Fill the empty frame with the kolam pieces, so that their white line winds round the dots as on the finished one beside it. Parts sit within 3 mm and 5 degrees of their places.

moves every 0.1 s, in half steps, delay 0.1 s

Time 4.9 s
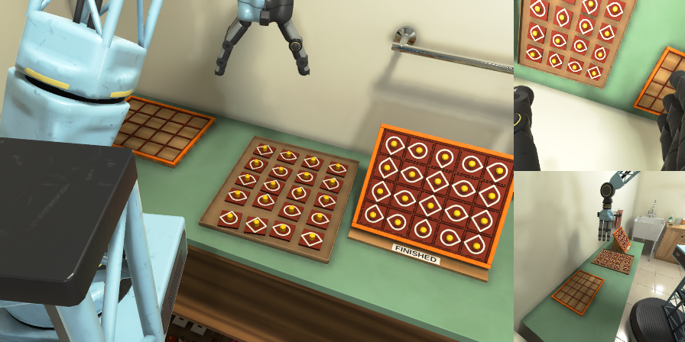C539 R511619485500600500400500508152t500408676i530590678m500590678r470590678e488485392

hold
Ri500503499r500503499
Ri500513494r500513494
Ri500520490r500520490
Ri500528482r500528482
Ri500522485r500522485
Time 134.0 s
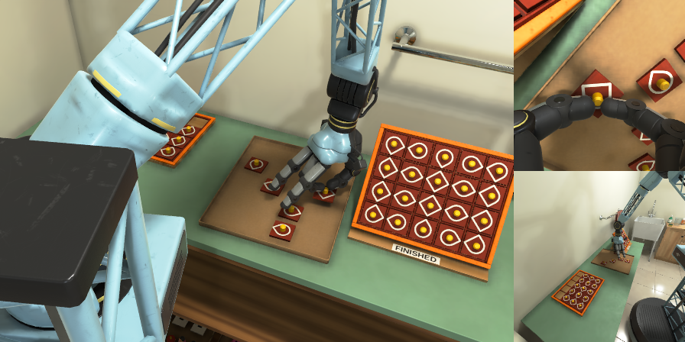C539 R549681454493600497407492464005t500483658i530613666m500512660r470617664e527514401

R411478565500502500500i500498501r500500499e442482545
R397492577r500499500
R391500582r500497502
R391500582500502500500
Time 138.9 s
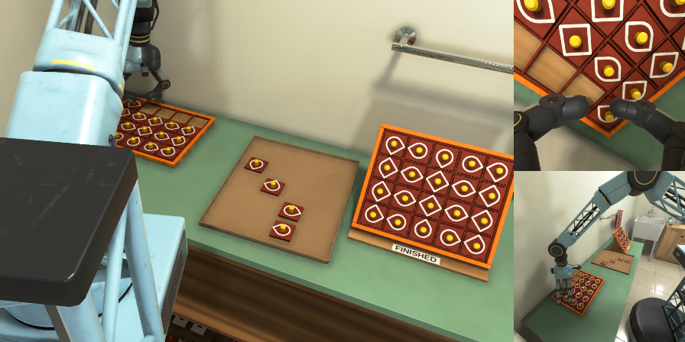C539 R428679538492600500405492470022t500476658i530624658m500522660r470620661e455535453

R590500398501502502500i500502498r500503497
R590500398501502502500r500503497
R587498398501502502500r500503497
R587498398501502502500i500503497r500506494
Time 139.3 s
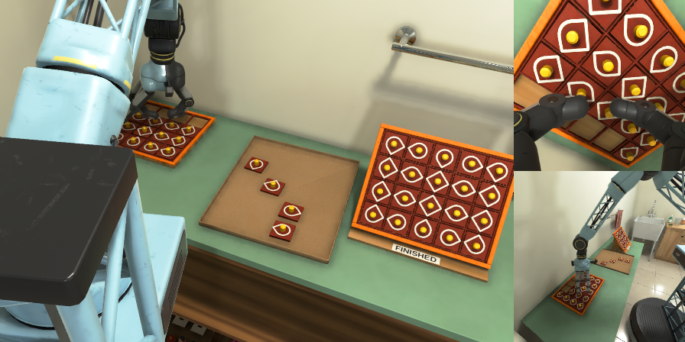C539 R447679516491600502404492472022t500476658i530623659m500522660r470618662e468521443

R587500398501502502500
R587502398501504502500
R587500398
R588500399501502502500
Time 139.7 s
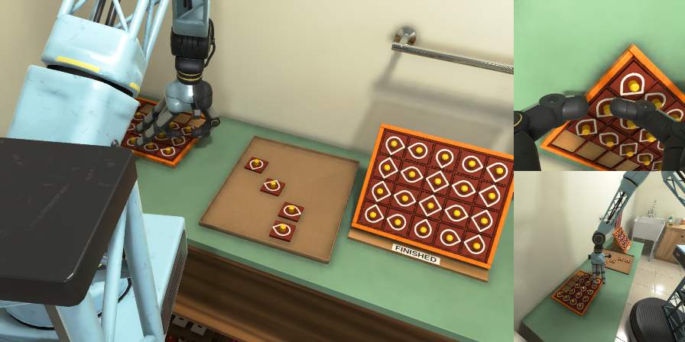C539 R466679494490599505404492474022t500476658i530623659m500522660r470619662e482511431

R588500399501502502500
R590500398501504502500
R587500398503504500500
R585500402e559482436
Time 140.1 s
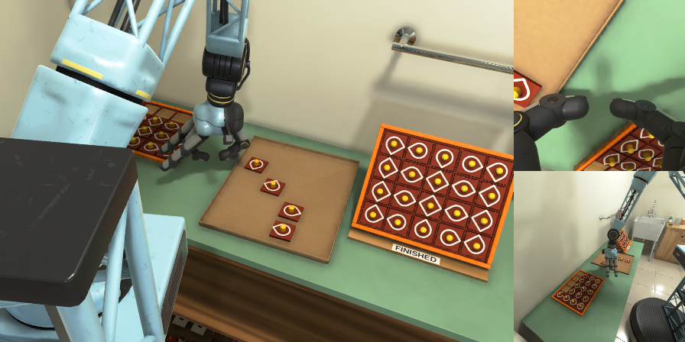C539 R485679472489599507403491476022t500476658i530622659m500522660r470619662e497506418

R580500406501502502500e556486439
R577500411501502502500
R575500412
R574502413501502502500
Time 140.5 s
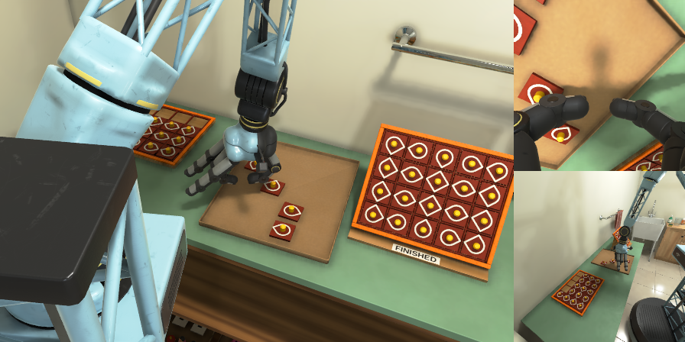C539 R503679452488599509403491477022t500476658i530622659m500522660r470619662e510502404

R572504415503504500500
R567508421
R553514436500502500500
R537516457
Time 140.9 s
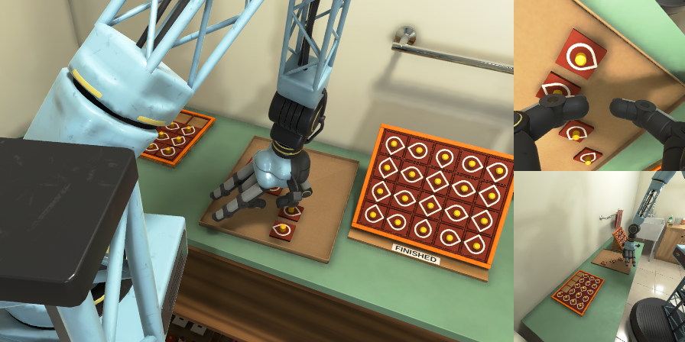C539 R519680434488599512403491479022t500476658i530622659m500522660r470619662e523502388

R521512475
R510506490
R502502496500500500500
R502500499
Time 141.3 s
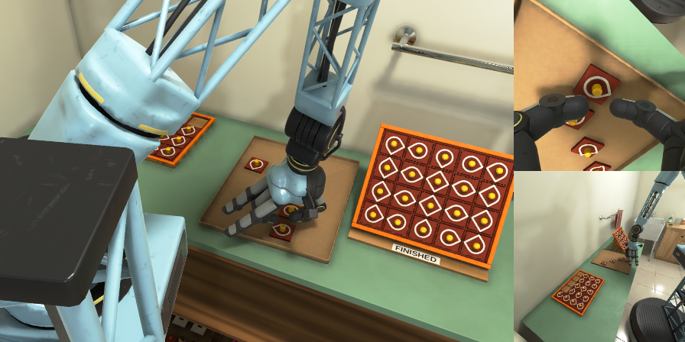C539 R524682427488599511403490479022t500476658i530622659m500522660r470619662e528504383

hold
hold
R498512501500502500500t500503500i500502498m500496500
R498524501t500505500m500495500
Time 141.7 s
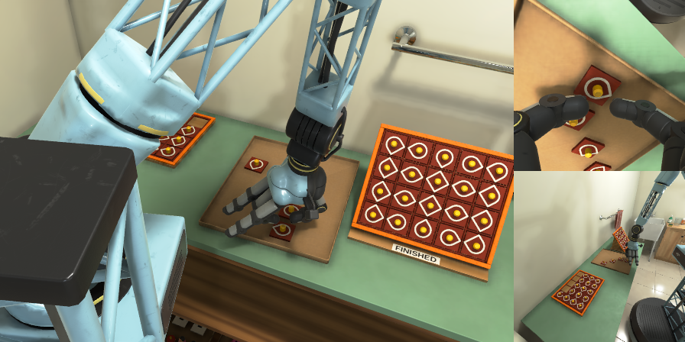C539 R524682427488599512403490479022t500476658i530622659m500522660r470619662e528504383

R500526503m500495500
R500520503t500504500m500494500
R500512500t500504500m500494500
R500506500m500494500
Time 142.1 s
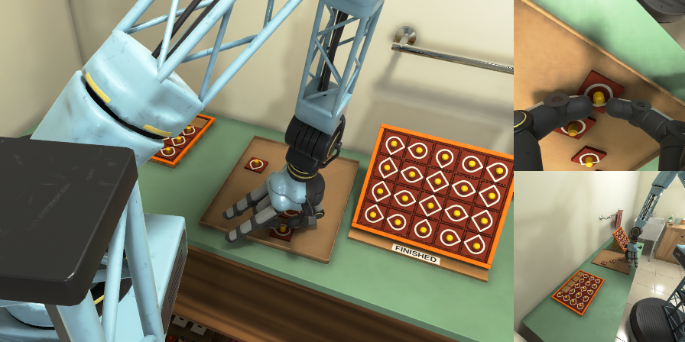C539 R524687428488599512403490480012t500481658i530621660m500516660r470619662e531508386

Rt500504499m500494499
Rt500500499m500498499
Rt500501498i500500499m500497498r500503497
R500500500i500498501r500501499
R500498500t500502499i500498502m500496498r500499500
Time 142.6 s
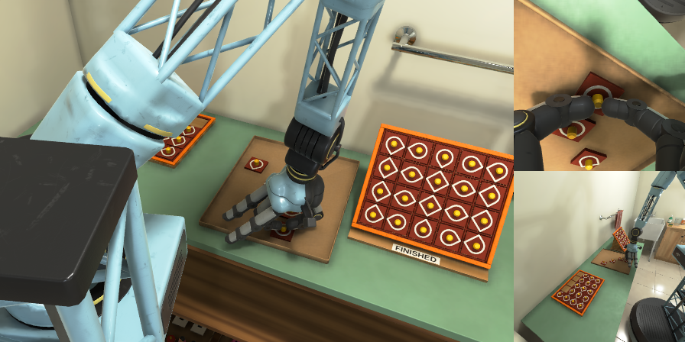C539 R524688428488599512403490480007t500482658i530621660m500512661r470619662e531509387

R500494500i500499500
R500482500
R498472501i500501499r500503498
R490468510500502500500
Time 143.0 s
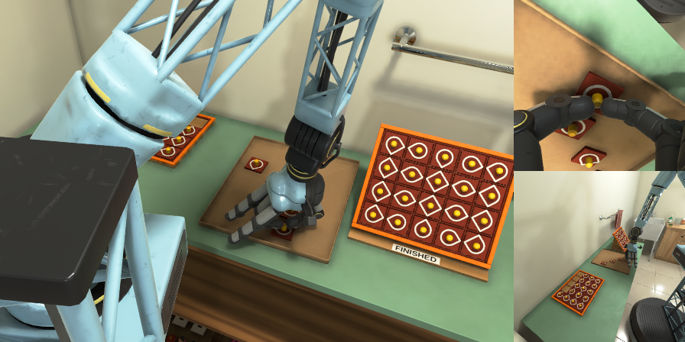C539 R524686428488599512402490480006t500482658i530614666m500511660r470613667e530507386

R481470524
R464468545
R450468562
R432480584e449490555
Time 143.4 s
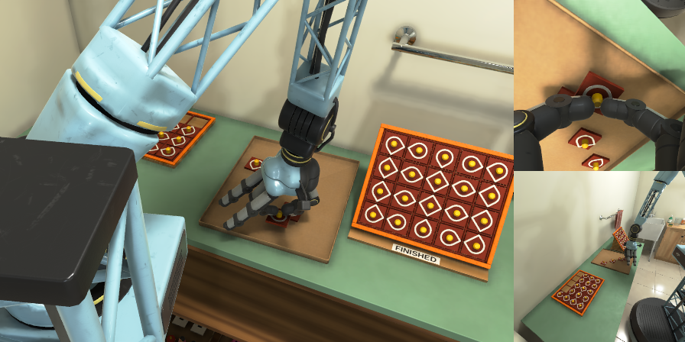C539 R520679433488599512402490481006t500482658i530613667m500511660r470616664e524502386

R422494600500502500500e458506566
R419500606e463514569
R419498603e458514571
R417500604e449514573
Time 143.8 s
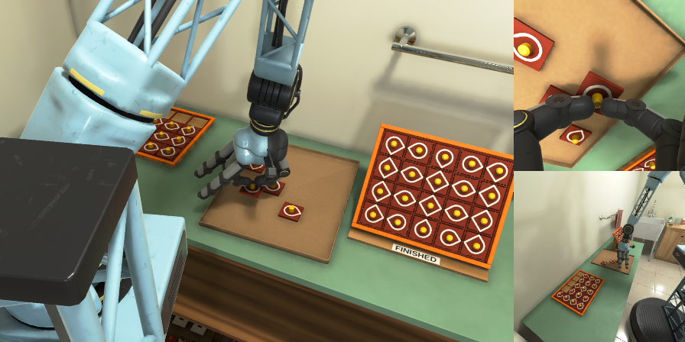C539 R504677453488599512402490482006t500482658i530613667m500511660r470616664e514502399

R416500605502502499500e442516574
R416500605e439516571
R414498607e439520568
R416500608501502502500e441524564
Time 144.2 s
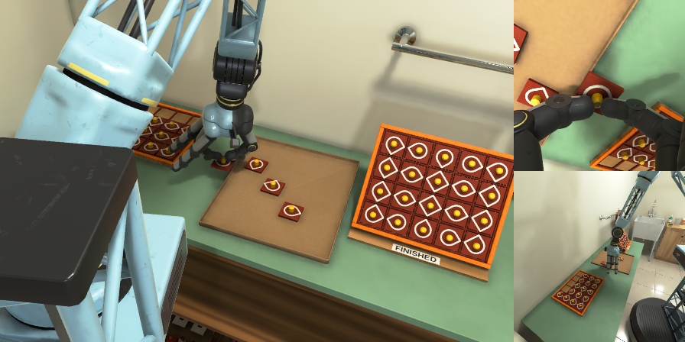C539 R486677475489599512402491483005t500482658i530613667m500511660r470616664e502505415

R417498607
R416500605
R414498607
R416500605503502500500
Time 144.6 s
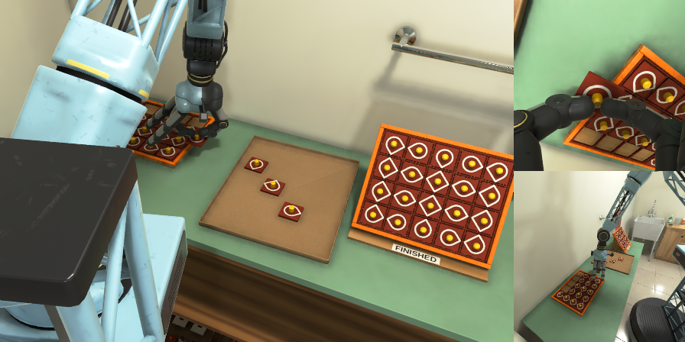C539 R468677499488599512402490484005t500482658i530613667m500511660r470616664e489511429

R417500607
R417500607
R416500605500502500500
R421504599
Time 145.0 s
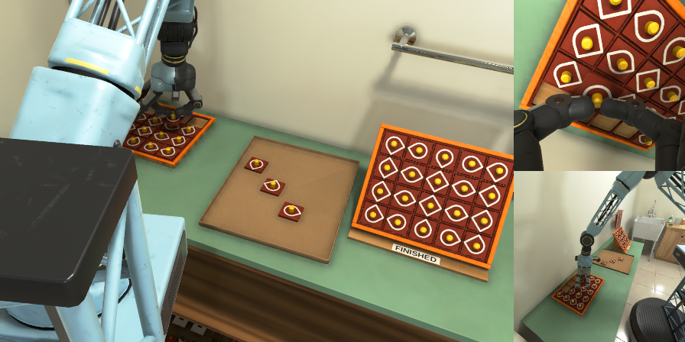C539 R449677522489599512402490485005t500482658i530613667m500511660r470616664e476521441

R427510591
R442520574
R458526556503502500500
R474526534
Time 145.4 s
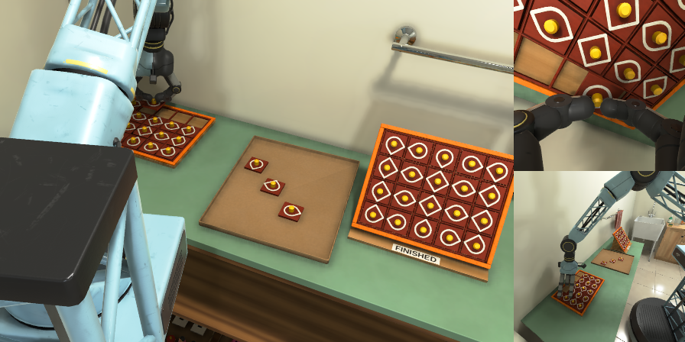C539 R433679541489599511401491486005t500482658i530613667m500511660r470616664e466533451

R487520519
R495510507
hold
R502500499
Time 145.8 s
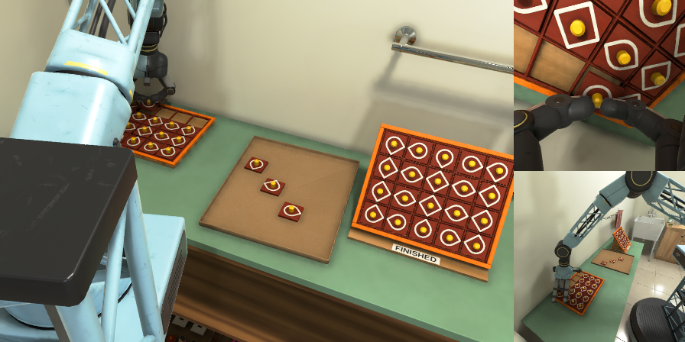C539 R429683546489599512401491487005t500482658i530613667m500511660r470616664e462539454

hold
hold
R500502497
R500506497500502500500
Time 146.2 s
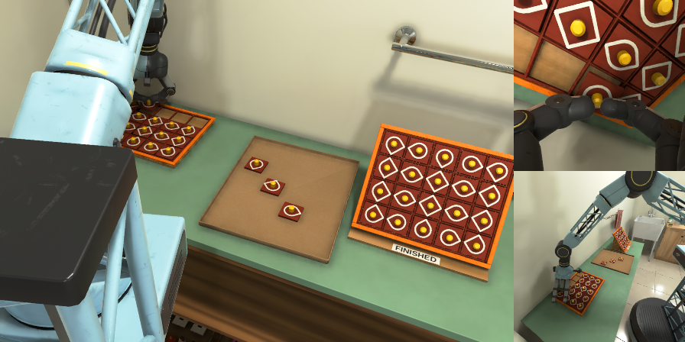C539 R429684546489599512401491487005t500482658i530613667m500511660r470616664e462539454

R500510497500504500500
R499512498
R500512500
R500510500
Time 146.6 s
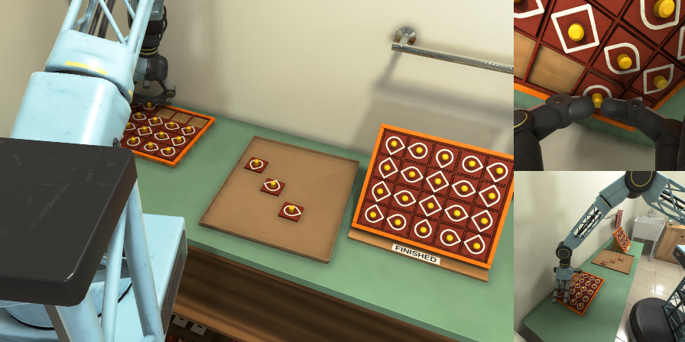C539 R429685546489599513401491488005t500482658i530613667m500511660r470616664e462540455

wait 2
R502502499
hold
Ri500503498m500498499
R500500500t500501500i500501499m500499500
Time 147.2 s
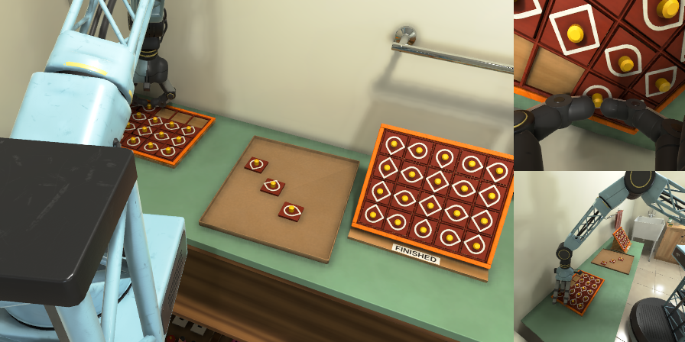C539 R429687546489599513401491488006t500483658i530613667m500512660r470616664e462540455

Rt500499500i500501500m500501500
R500498500
R500496500t500498500
R500486500t500498500i500501500m500503500r500501499
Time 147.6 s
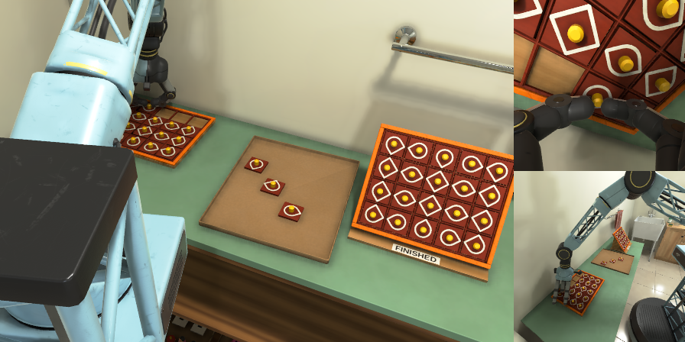C539 R429686546489599513401491488007t500482658i530614666m500512660r470616664e462540455

R502474499t500495500i500506495m500507500r500504496
R509472492t500494500i500507494m500509500r500506495
R520478483t500496500i500509493r500505496
R540482470i500507494r500505496
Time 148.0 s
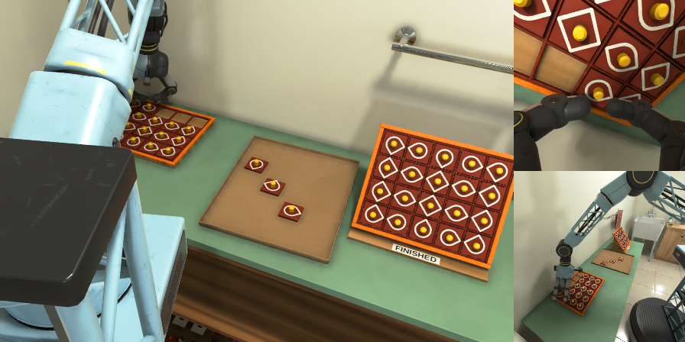C539 R431682545489599513401491488018t500477658i530618662m500519660r470618663e462537453

R557482456r500505495
R580486440500502500500r500504496
R594494428r500504496
R601500422i500501499
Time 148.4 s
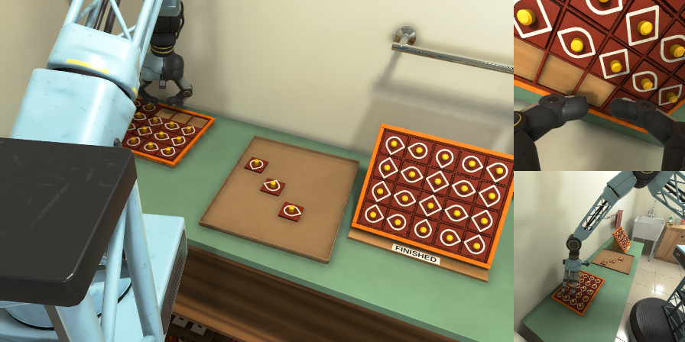C539 R445679534489599513401491489022t500476658i530624658m500522660r470620661e470529448

R601500422
R601500422
R600500423
R601500422500502500500
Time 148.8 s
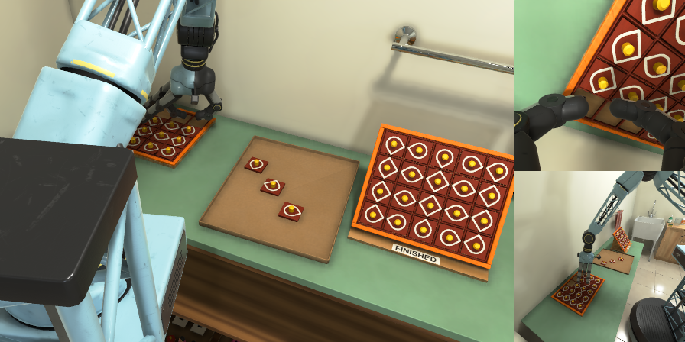C539 R467679517489598514401491489022t500476658i530625657m500522660r470620661e485521438

R601500422
R601500422497502500500e560480450
R600500423e559482449
R595504427e559488449
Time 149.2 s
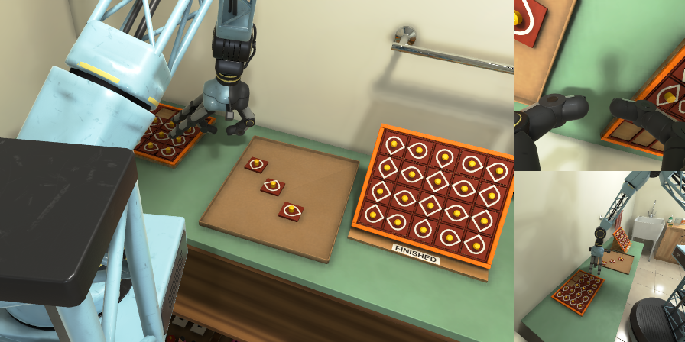C539 R489679500489599513401491490022t500476658i530625657m500522660r470620661e500516427

R589506432
R569510446500502500500
R551514461
R531514475
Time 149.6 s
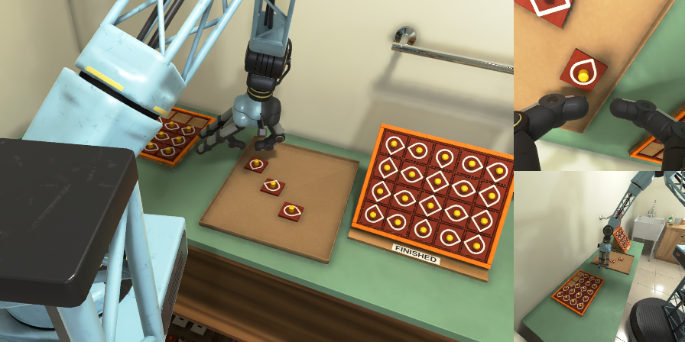C539 R506680487489598514401490491022t500476658i530625657m500522660r470620661e512514417

R518510488
R509504495
hold
hold
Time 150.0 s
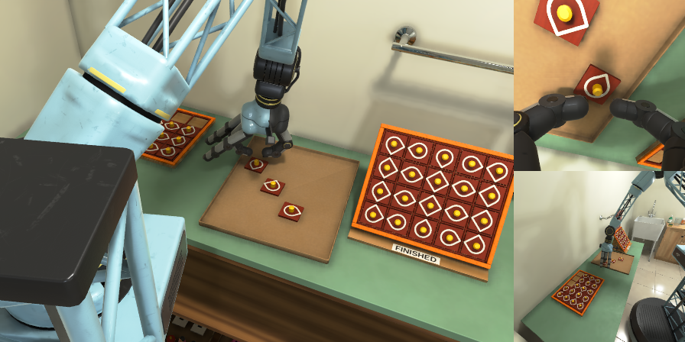C539 R510682485489599514401490491022t500476658i530625657m500522660r470620661e516515415

hold
R498512501t500503500m500497500
R498524501500498500500t500505500m500495500
R498528501t500505500
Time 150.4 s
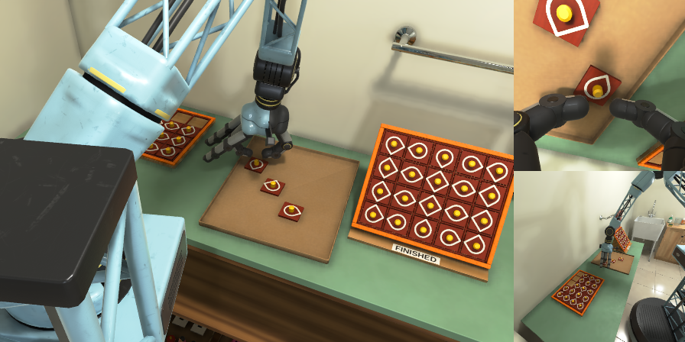C539 R509684485489599513401491491020t500477658i530625657m500520660r470620661e516516415

R499522498500498500500t500504500m500495500
R500512497t500503500m500495500
R502506499t500503500m500495500
Rt500504500m500495500
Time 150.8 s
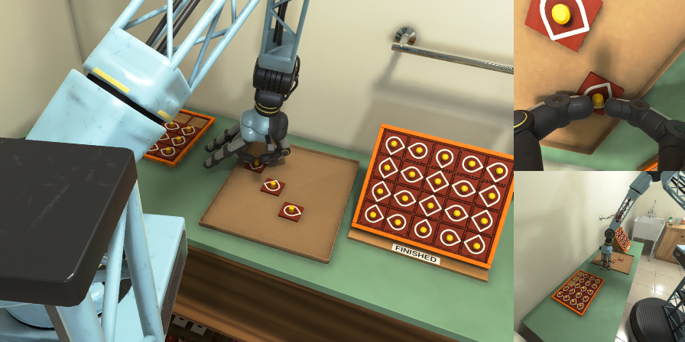C539 R509688485489599513401490490009t500482658i530625657m500514660r470620661e517519418

Rt500504500m500495500
Rt500500499m500498499r500504496
Rt500501498i500495504m500497498r500501499
R500500500i500493506r500499500
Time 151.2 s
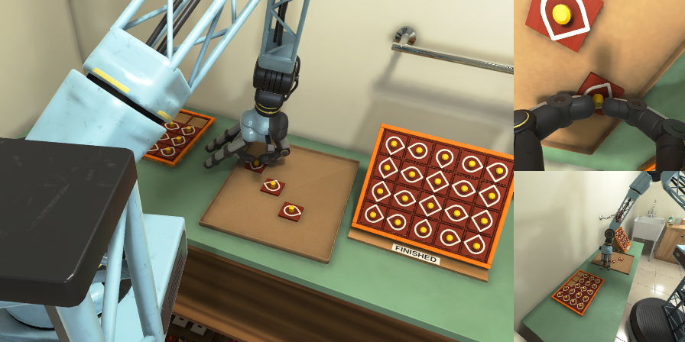C539 R509688485489599513401491490006t500483659i530625657m500513661r470620661e517519418

R500494500t500502499i500493506m500496499r500499501
R500482500i500493506r500499500
R498472501i500493505r500501499
R489468509
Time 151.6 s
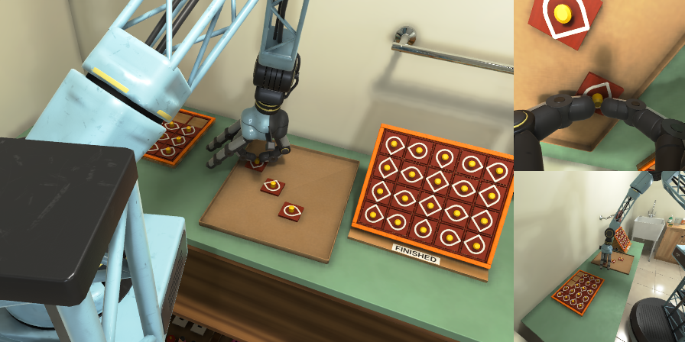C539 R509685485489599513401491490005t500483658i530616664m500512660r470616664e517518417

R477470519m500497498r500496503
R458468534i500498501
R443464550
R421476565499498498500
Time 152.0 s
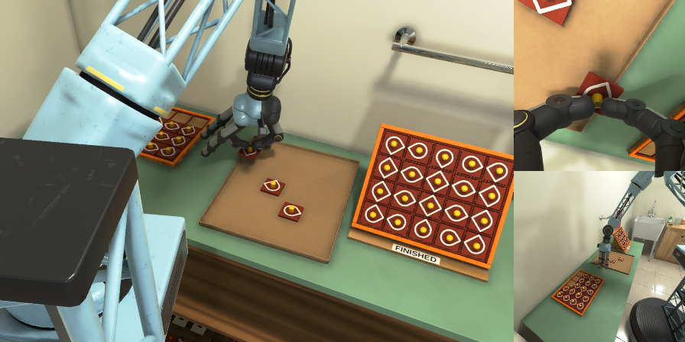C539 R503678490489599513401490490005t500483658i530611667m500511660r470614666e513514416

R406492577
R401502584498498501500
R401500584
R402498583
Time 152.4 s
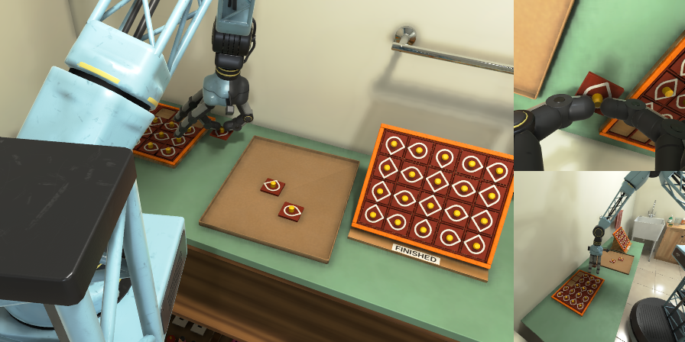C539 R483677507489599512401490489005t500483658i530611667m500511660r470613667e500516427

R400500583502498499500
R400500583
R401500581503498500500
R409504578
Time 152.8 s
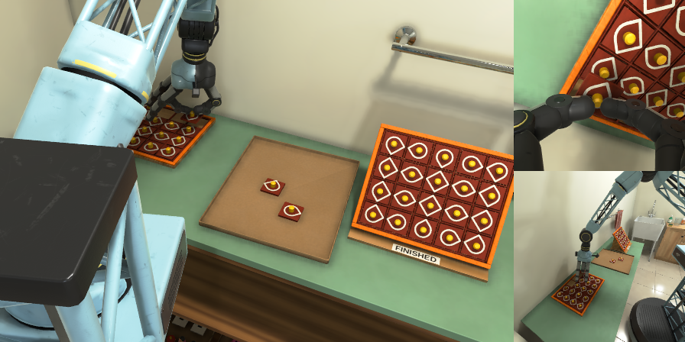C539 R461677524489599512401491488005t500483658i530611667m500511660r470613667e486522438

R417512569500498500500e440540544
R433522557e449540539
R451528541
R471526524
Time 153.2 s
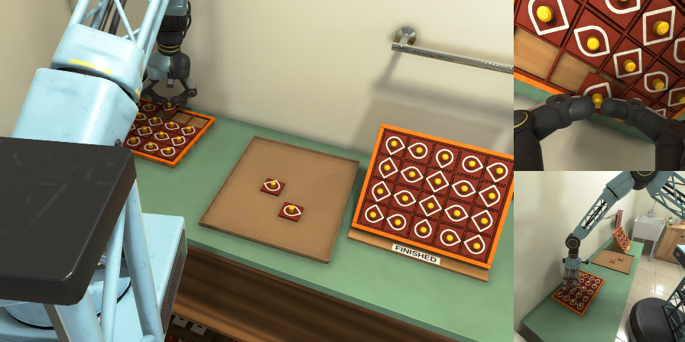C539 R445680538489599511401491487005t500483658i530611667m500511660r470613667e473531448

R485518513
R494508505
hold
hold
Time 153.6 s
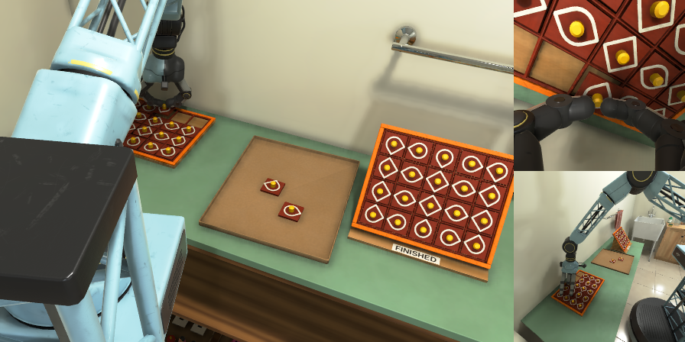C539 R442683541489599512401491487005t500483658i530611667m500511660r470613667e470535451

R502504499503502500500
R503508497
R502510496501502502500
R500512497
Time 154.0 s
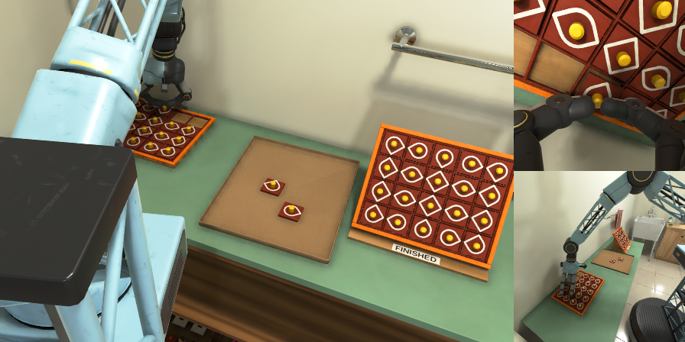C539 R442684541489599513401491488005t500483658i530611667m500511660r470613667e470535451

R500510500
R500508500
R500504500
hold
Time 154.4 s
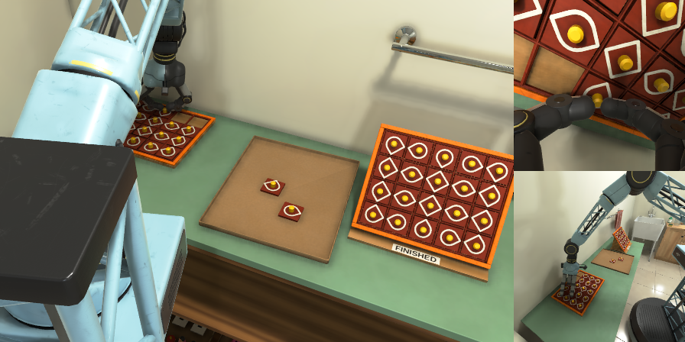C539 R442686540489598513401490488005t500483658i530611667m500512660r470613667e470536452

R500502500
hold
Rr500499501
R500500500t500501500m500499500r500499500
Rt500499500m500501500r500500499
R500498500r500501499
R500494500t500498500m500502500
R500484500t500497500i500504497m500505500r500504498
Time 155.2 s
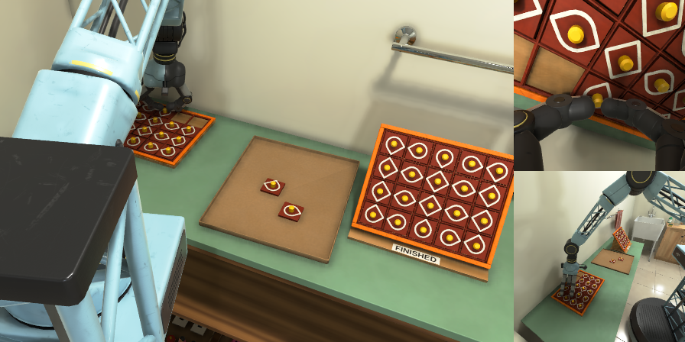C539 R442686540489598513401490488006t500482658i530611667m500512660r470612667e470536452

R502474499t500494500i500509494m500507500r500507495
R510474490t500494500i500510493m500508500r500508493
R521478478t500496500i500509493r500507494
R537482460i500505495r500505495
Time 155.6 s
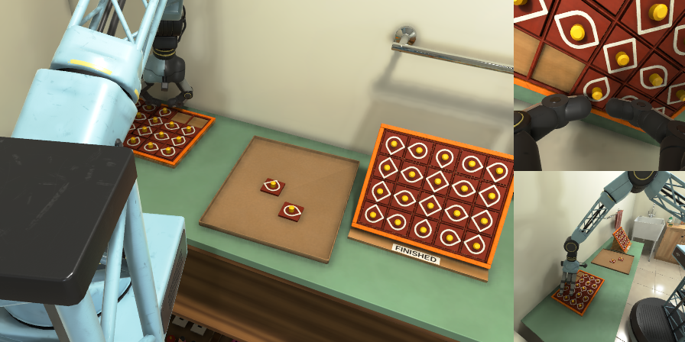C539 R443682540489598513401490488017t500478658i530619662m500518660r470619662e471533450

R551482442i500504497r500504497
R567488424
R581496410
R588500402
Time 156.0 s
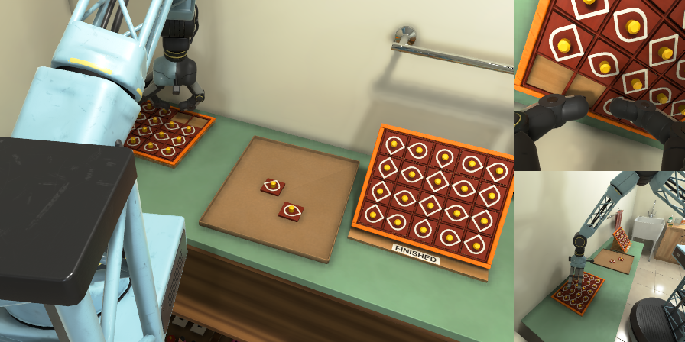C539 R453679528489598514401490488022t500476658i530624657m500522660r470625657e479524443

R588500402497498500500
R586500403
R588500402
R588500402
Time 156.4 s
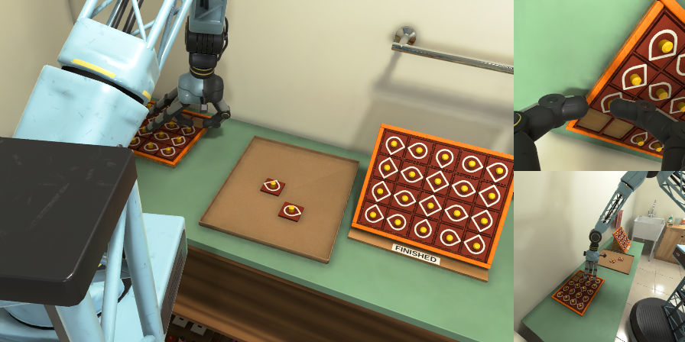C539 R472679507489598513401490487022t500476658i530624657m500522660r470625657e492516432

R588500402
R586500403
R588500402
R588500402
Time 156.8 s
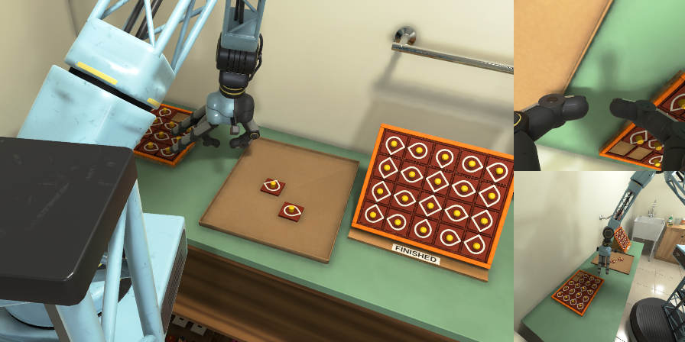C539 R491679486489598513401490487022t500476658i530624657m500522660r470625657e505511418

R588502402
R586500403499498498500
R585500402
R580502408
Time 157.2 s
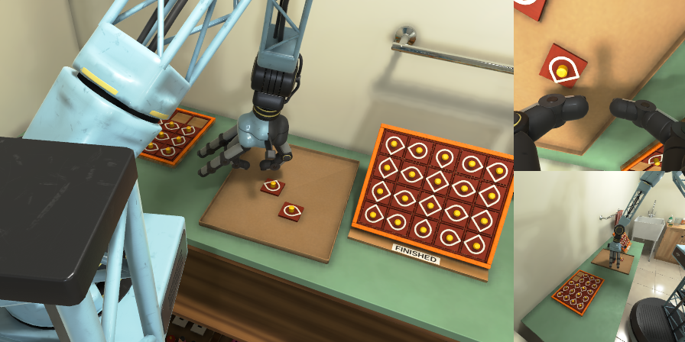C539 R510679465489599513401491486022t500476658i530624657m500522660r470625657e519508403

R575506418
R559512433e534506454
R543516452e526508471
R526514471e516508484
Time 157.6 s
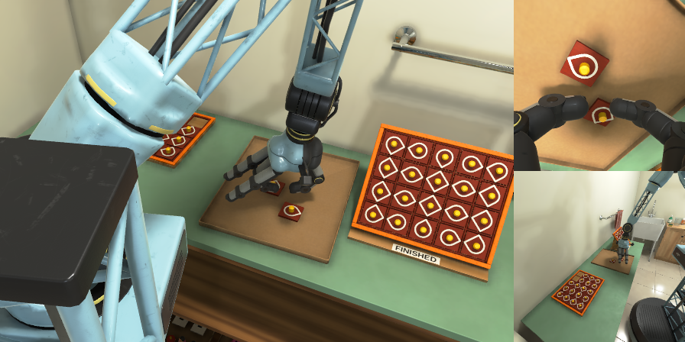C539 R526680447489599513401491486022t500476658i530624657m500522660r470625657e529507388

R514510483e508506494
R506504492e501502502
hold
hold
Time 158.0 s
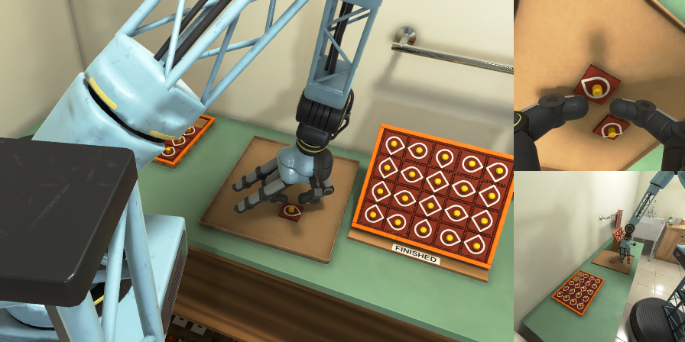C539 R530682443489599513401491486022t500476658i530624657m500522660r470625657e532509386

hold
R500512503t500504500m500496500
R498524504t500506500m500495500
R497528503m500495500
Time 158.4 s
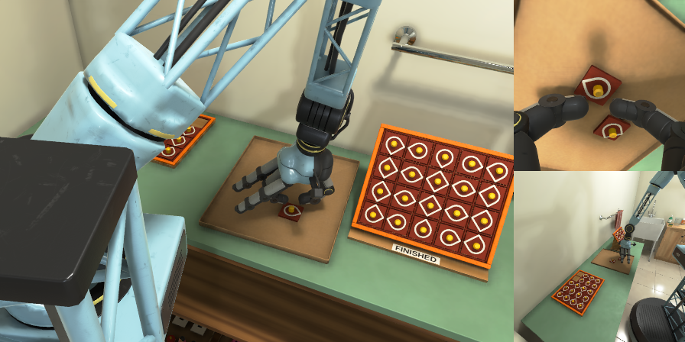C539 R530683443489599513401491486021t500476658i530624657m500521660r470625657e532509387

R497522500t500504500m500495500
R500512500t500503500m500495500
Rt500503500m500495500
R500502500t500504500m500495500
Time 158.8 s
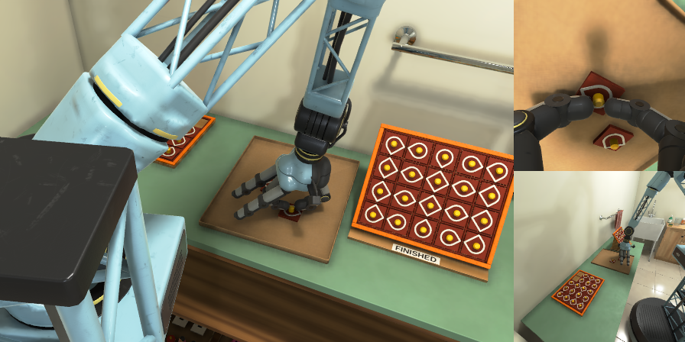C539 R530688443489599512401491486010t500482658i530624657m500515660r470625657e533513390

Rt500504500m500499500
Rt500501499i500499501m500497498r500499501
Rt500500498i500496503r500496503
R499498498i500495504r500495505
R499494498i500495505r500495504
